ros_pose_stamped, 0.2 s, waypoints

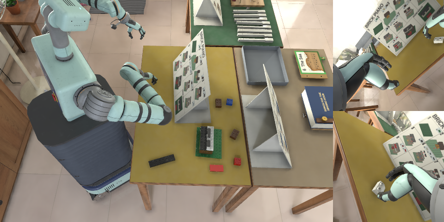R 384 -21 823, 0 0 -100, 100 -10 0, 45, tips 13 11 104, 18 68 105, 4 69 105. L 447 202 959, 0 0 -100, -82 57 0, 39, tips 12 -13 104, 18 -65 105, 3 -65 105. Base. Camera -3 -830 2014, 27 44 -86, 85 -53 0
right_pose: {position: {x: 0.3840, y: -0.0212, z: 0.8232}, orientation: {x: 0.740, y: 0.672, z: 0.001, w: 0.000}}
right_gripper: {position: 0.0450}
right_thumb: {thumb_x: 0.0128, thumb_y: 0.0106, thumb_z: 0.1043}
right_index: {index_x: 0.0176, index_y: 0.0678, index_z: 0.1052}
right_middle: {middle_x: 0.0035, middle_y: 0.0686, middle_z: 0.1051}
left_pose: {position: {x: 0.4473, y: 0.2024, z: 0.9586}, orientation: {x: 0.461, y: -0.887, z: 0.002, w: 0.001}}
left_gripper: {position: 0.0387}
left_thumb: {thumb_x: 0.0124, thumb_y: -0.0135, thumb_z: 0.1041}
left_index: {index_x: 0.0178, index_y: -0.0646, index_z: 0.1050}
left_middle: {middle_x: 0.0032, middle_y: -0.0649, middle_z: 0.1051}
base: {forward: 0.0000, left: 0.0000, turn_left: 0.000}

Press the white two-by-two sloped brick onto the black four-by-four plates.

right_pose: {position: {x: 0.3842, y: -0.0215, z: 0.8096}, orientation: {x: 0.742, y: 0.671, z: 0.003, w: -0.001}}
right_gripper: {position: 0.0389}
right_thumb: {thumb_x: 0.0128, thumb_y: 0.0147, thumb_z: 0.1043}
right_index: {index_x: 0.0176, index_y: 0.0638, index_z: 0.1052}
right_middle: {middle_x: 0.0035, middle_y: 0.0646, middle_z: 0.1051}
left_pose: {position: {x: 0.4472, y: 0.2024, z: 0.9586}, orientation: {x: 0.461, y: -0.887, z: 0.001, w: 0.001}}
left_gripper: {position: 0.0392}
left_thumb: {thumb_x: 0.0126, thumb_y: -0.0132, thumb_z: 0.1041}
left_index: {index_x: 0.0178, index_y: -0.0651, index_z: 0.1050}
left_middle: {middle_x: 0.0032, middle_y: -0.0657, middle_z: 0.1054}
base: {forward: 0.0002, left: 0.0001, turn_left: 0.000}
